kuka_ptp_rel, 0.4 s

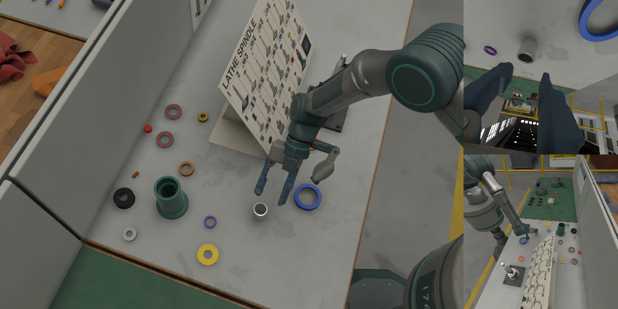R joints 48 65 91 45 56 -153, 467 -275 107, 22 62 -75, -93 36 3, 49. Torso joints 344. Base. Camera 589 121 1116, 1 -46 -89, -100 -2 1

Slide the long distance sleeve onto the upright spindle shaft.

PTP_REL {A1 -3.12, A2 3.03, A3 -2.40, A4 1.09, A5 -1.04, A6 -0.74}
